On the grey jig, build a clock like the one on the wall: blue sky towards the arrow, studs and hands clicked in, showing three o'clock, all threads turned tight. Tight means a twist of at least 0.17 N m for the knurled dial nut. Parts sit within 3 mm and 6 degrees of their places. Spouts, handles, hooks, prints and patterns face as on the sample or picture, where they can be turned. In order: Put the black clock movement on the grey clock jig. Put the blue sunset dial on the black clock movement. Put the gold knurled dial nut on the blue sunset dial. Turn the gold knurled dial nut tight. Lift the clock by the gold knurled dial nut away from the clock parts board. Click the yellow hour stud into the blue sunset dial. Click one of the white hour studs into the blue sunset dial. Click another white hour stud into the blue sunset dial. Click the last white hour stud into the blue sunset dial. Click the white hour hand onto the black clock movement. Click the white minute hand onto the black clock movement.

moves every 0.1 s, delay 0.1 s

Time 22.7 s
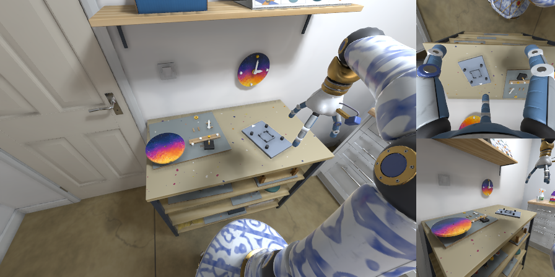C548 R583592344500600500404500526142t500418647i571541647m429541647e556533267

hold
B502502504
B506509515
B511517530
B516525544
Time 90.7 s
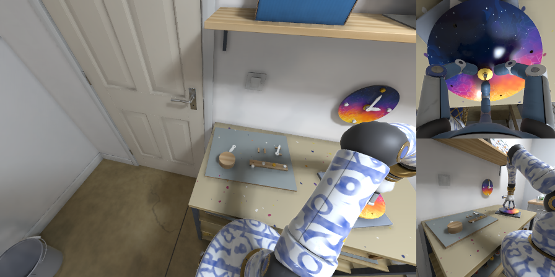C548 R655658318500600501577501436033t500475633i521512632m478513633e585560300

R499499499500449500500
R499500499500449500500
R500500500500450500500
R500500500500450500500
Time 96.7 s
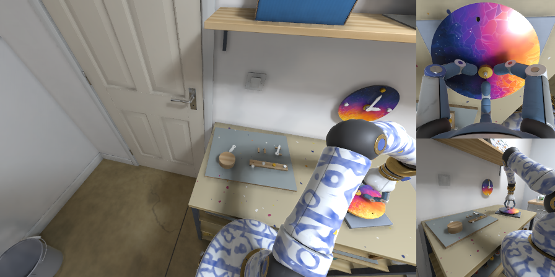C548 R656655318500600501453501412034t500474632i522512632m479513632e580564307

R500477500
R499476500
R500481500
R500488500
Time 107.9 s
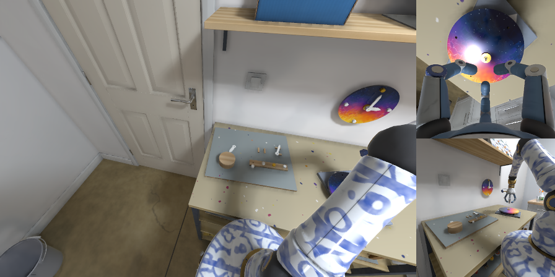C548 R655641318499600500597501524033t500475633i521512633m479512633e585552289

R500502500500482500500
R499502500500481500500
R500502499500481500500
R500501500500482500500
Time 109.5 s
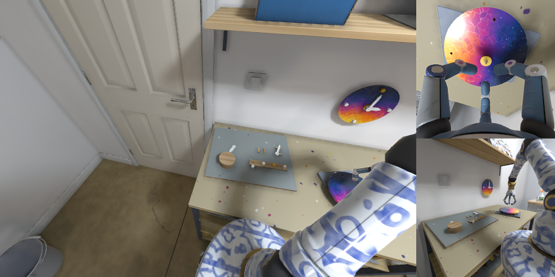C548 R655645318500600500518500598033t500475633i521512633m479512633e589552284

R500502499500482500500
R500502500500481500500
R500502500500481500500
R500502499500482500500
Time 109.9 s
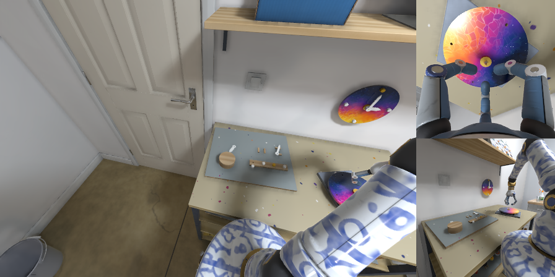C548 R656646318500600500489500599033t500475633i521512633m479512633e590552283

R500502500501482500500
R500502500501482500500
R500502500500482500500
R500501500500482500500
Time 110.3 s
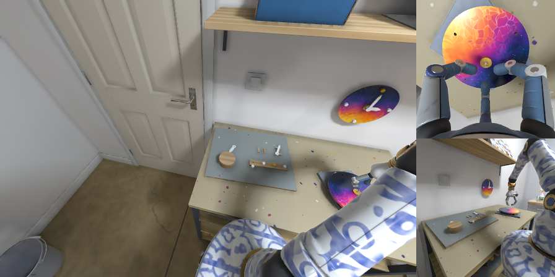C548 R656647318500600500461500592033t500475633i521512633m479512633e591552281

R500502500500482500500
R500502499500483500500
R500501500500489500500
R500500500
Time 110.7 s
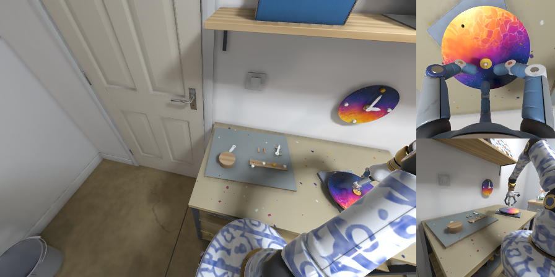C548 R656648318500600500441500580033t500475633i521512633m479512633e592552280

hold
hold
R500500500500492500500
R500501500500484500500
R500502500500482500500
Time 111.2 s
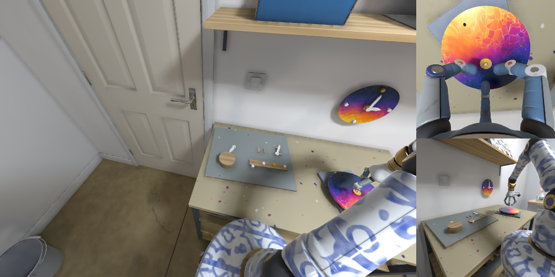C548 R656648318500600500434500575033t500475633i521512633m479512633e593552279

R500502500500482500500
R500502500501482500500
R500502500501482500500
R500502499500481500500
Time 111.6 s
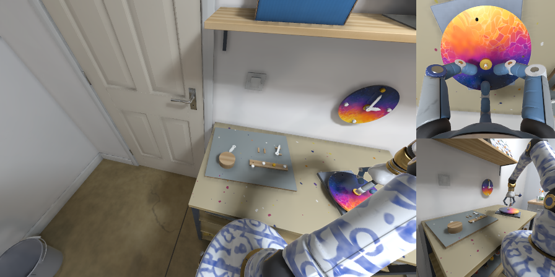C548 R656649318500600501415499553033t500475633i521512633m479512633e594553277

R500502500500481500500
R500502500500482500500
R500502500500482500500
R500503500500482500500
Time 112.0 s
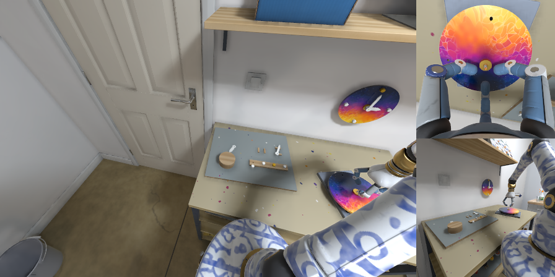C548 R656650318500600500404500527033t500475633i521512633m479512633e595553276

R500504500501482500500
R500510499501485500500
R499516500500488500500
R500517500500493500500
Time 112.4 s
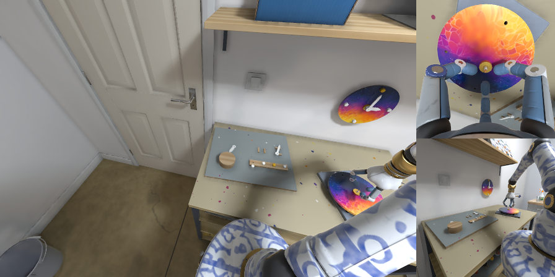C548 R656653318499600501400499502033t500475633i521512633m479512633e598555275

R500514500
R500508500
hold
hold
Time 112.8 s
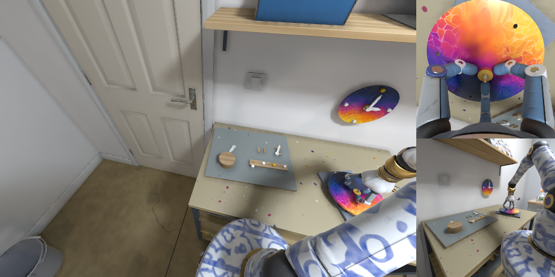C548 R656659318499600501400499498033t500475633i521512633m479512633e599556275

hold
hold
R500499500500498500500
R500499500500496500500
R500499500500495499500
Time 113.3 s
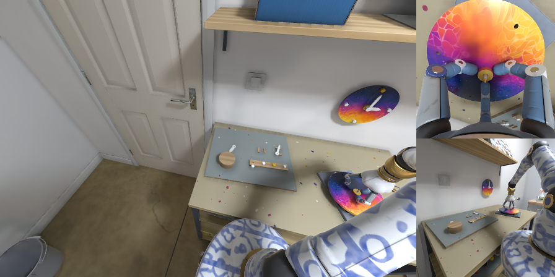C548 R656658318499600501400499495033t500475633i521512633m479512633e599556275

R500500500500495500500
R499500500500495500500
R500500500500496500500
R500500500500496500500
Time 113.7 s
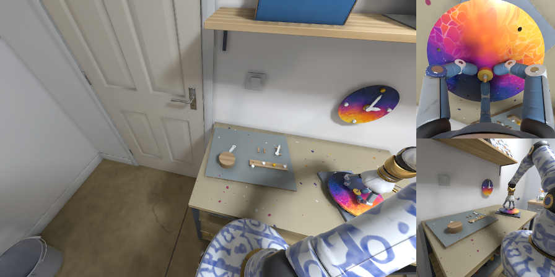C548 R656658318500600501401500488033t500475633i521512633m479512633e599556275

R500501500500495500500
R500501500500495500500
R500500500500496500500t500502500i497499500m503499500
R500500500500496500500t500505500i495498500m505498500
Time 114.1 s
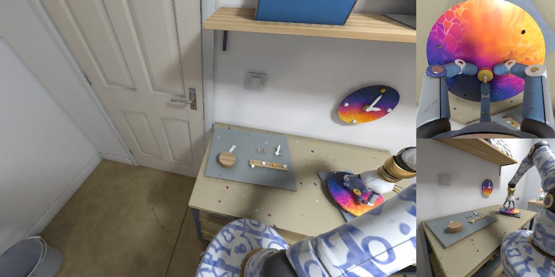C548 R656659318500600501402500481032t500476633i521512633m479512633e600556274

R500501499500495500500i495498500
Rt500504500i496497500m505497500
Rt500499500i496497500m500500499
R500500500t500504497i493495495m508495495
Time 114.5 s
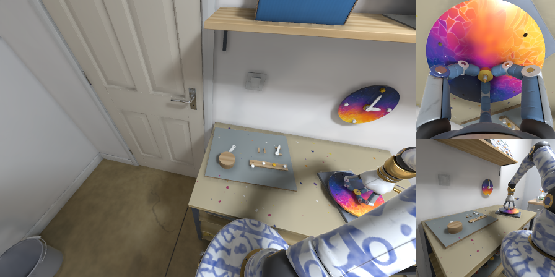C548 R656659317500600501403500476024t500479633i517510633m482510634e600556274

Rt500510493i485492488m516491488
R500500500500501500500t500512492i485491487m517491487
R500499500500510500500t500510494i487493490m515492490
R500499500500522500500
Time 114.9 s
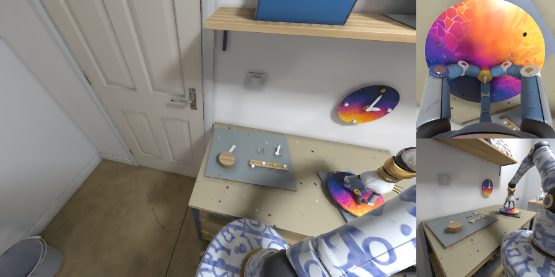C548 R656659317500600501401500483021t500480632i516508632m484509632e600556274

R500499500500536500500m514492491
R500499500500547500500i485493489m515491490
R500499500499552500500t500512493i483492488m516490488
R500499500499553500500t500513492i481491486m518489486
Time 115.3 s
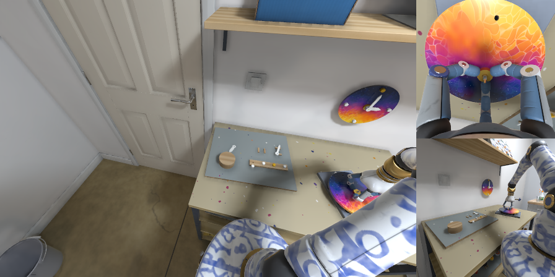C548 R656659318500600501412500547021t500480632i516508632m484509632e597556279

R500499499500553500500t500514491i480490484m519488485
R500499499500554500500
R500499499500554500500
R500499499500553500500
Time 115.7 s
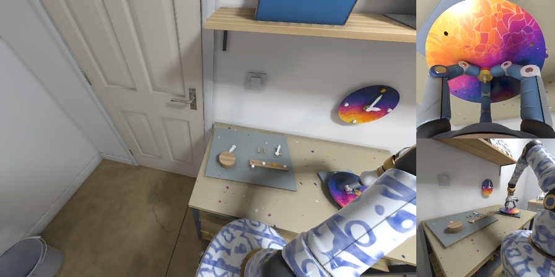C548 R656659318500600501475499597021t500481632i516509632m484510632e594556284

R500499499500553500500
R500499499500553501500
R500499499500553501500
R500499499499553500500
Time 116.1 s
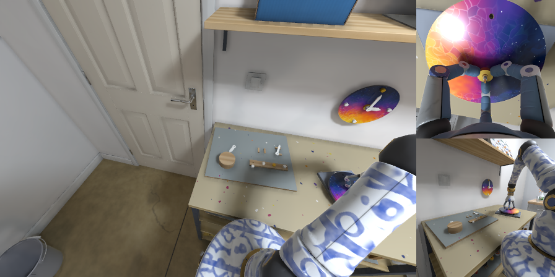C548 R656659318500600501554499584021t500481632i516509632m484510632e591557289

R500499499499553500500
R500499499500552500500
R500499499500544500500
R500499499500535500500
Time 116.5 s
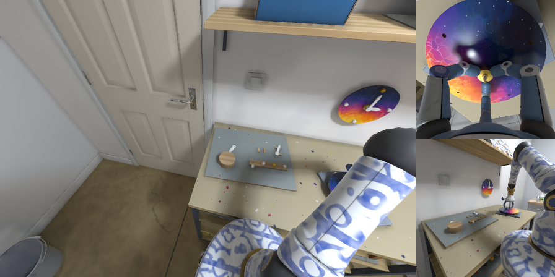C548 R656659318500600501597500524021t500481632i516508632m484510632e588558294

R500499499500530500500
R500499499499529500500
R500499500499529500500t500512492i481492485m517488486
R500499500500529500500
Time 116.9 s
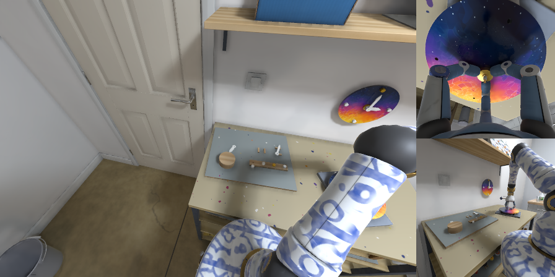C548 R656659318500600500598500478021t500481632i516508632m484510632e587560297

R500499499500529500500t500510494i484494489m513490490
R500499499500529500500
R500499499500529500500t500509494
R500499500500529499500t500511493i483493488m514489489
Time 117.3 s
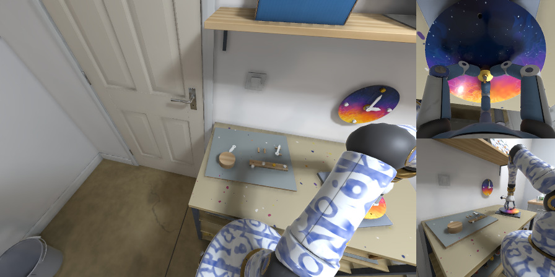C548 R656659318499600501578501438021t500480632i516508632m484510632e585561300

R500499500500529499500t500512492i481493486m516488487
R500499500500530500500t500514491i479492484m518487485
R500499500500530500500
R500498500500529500500
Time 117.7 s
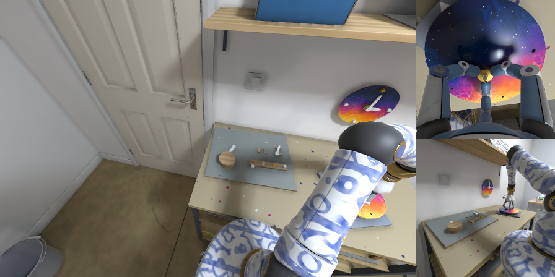C548 R656659318500600501543501410021t500480632i516508632m484510632e584563303

R500500500500496500500m517486485
hold
hold
hold
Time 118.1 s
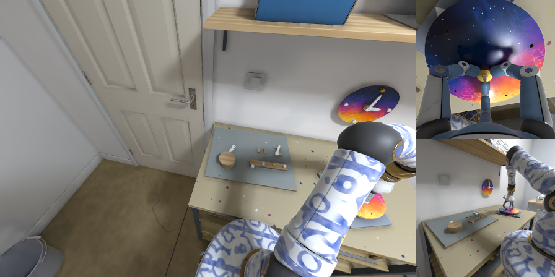C548 R656659318500600501547501411021t500480632i515509632m483509632e584562303

hold
R500499500500503500500t500512492i482492486m517488487
R500499500500506500500t500510493i484494488m515489489
R500499500500507500500t500511493i483494487m515489488
R499499500500506500500
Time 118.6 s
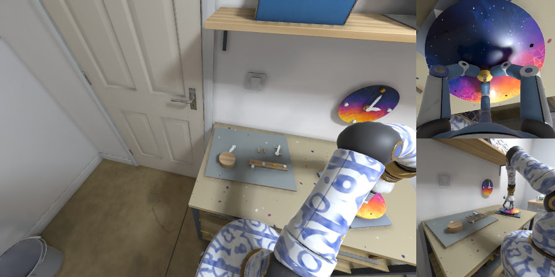C548 R656659318499600501541501409021t500480632i515509632m483509632e584563303

R499499500500504500500t500513492i481492485m517487486
Rt500514490i479491482m519486483
Rt500516489i477490480m521485481
hold
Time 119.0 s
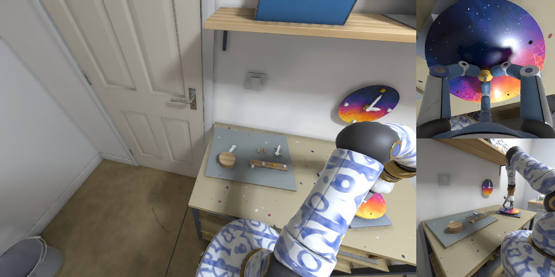C548 R656659318499600501537501407021t500481632i515509632m484509632e584563304

R500499500500501500500m520485482
R500499500500507500500t500515490i478491482
R500499500500514500500m519486483
R500499500500521500500
R500499500500525499500
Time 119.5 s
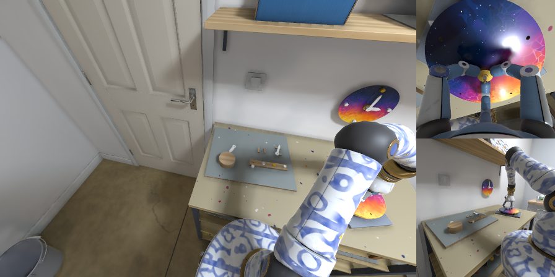C548 R656659318499600501519501402021t500480632i516508632m484510632e583564305

R500499500500521499500t500514490i479492483m518485484
R500499500500515500500
R500499500500512500500
R500499500500510500500
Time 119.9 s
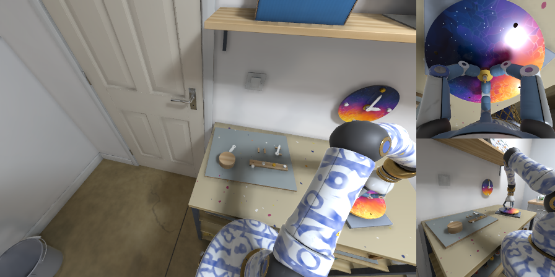C548 R656659318500600501494501400022t500480632i516508632m484510632e582565306

R500499500500510500500
R500499500500511500500
R500499500500511500500
R500499500500510500500
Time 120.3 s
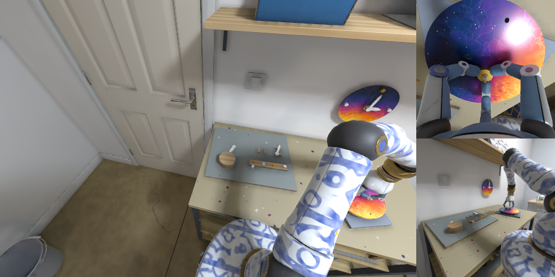C548 R655659318500600501479501402022t500480632i517508632m485511632e582565307

R500500500500497500500t500514491i477494483m516483485
hold
hold
hold
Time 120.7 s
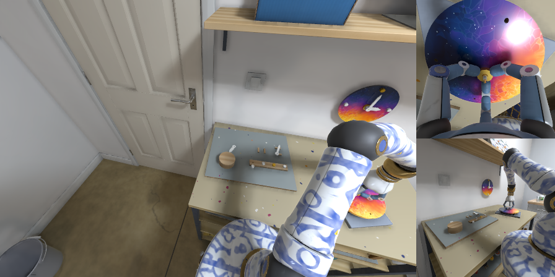C548 R655659318499600501482501402022t500480632i516508632m484510633e582565307

hold
R500499500t500509494i485494490m512490491
Rt500502499i496499498m503497498
Rt500499500i501500500m499500500
R500499500t500498500i501501500m499501500
R500499500500501500500t500498500i501501500m498501500
Rt500498500i501502500m498501500
Rt500495500i505504500m495502500
